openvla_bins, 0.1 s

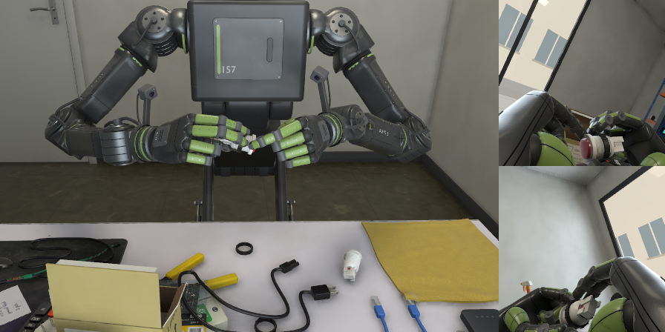R -19 -40 698, 97 19 12, 17 -24 -96, 33, tips 15 23 124, 24 71 125, 6 70 125, -10 41 66, -21 39 59. L 9 -34 699, -94 31 -13, -14 -1 99, 15, tips 17 -25 124, 16 -66 125, 7 -45 63, -10 -43 56, -22 -42 51. Camera 499, 1 -91 -42

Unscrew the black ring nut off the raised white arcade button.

128 128 128 104 122 125 74 128 128 128 128 128 128 128 129 128 128 128 128 128 128 128 128 129 128 151 134 131 1 128 128 128 128 128 128 128 128 128 128 128 128 128 128 128
